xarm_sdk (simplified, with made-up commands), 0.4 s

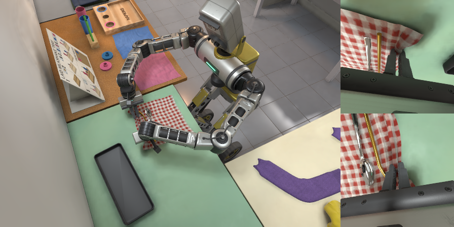R 520 -55 16, 5 35 -93, 99 -14 0, 7. L 540 82 16, -5 -36 -93, 99 -14 0, 7. Base. Camera 709 603 1022, -28 -48 -83, -85 53 -1
right.set_servo_cartesian([520.3, -54.9, 15.7, -179.9, -20.9, 81.9])
right.set_gripper_position(54)
left.set_servo_cartesian([540.1, 81.8, 15.8, 179.7, 21.3, 81.7])
left.set_gripper_position(56)
base.move(0.0, 0.0, 0.0)

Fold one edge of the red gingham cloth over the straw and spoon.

right.set_servo_cartesian([517.5, -55.0, 13.7, -179.9, -20.9, 81.9])
right.set_gripper_position(52)
left.set_servo_cartesian([537.1, 82.5, 13.8, 179.9, 21.2, 81.8])
left.set_gripper_position(53)
base.move(-0.2, 0.0, 0.0)
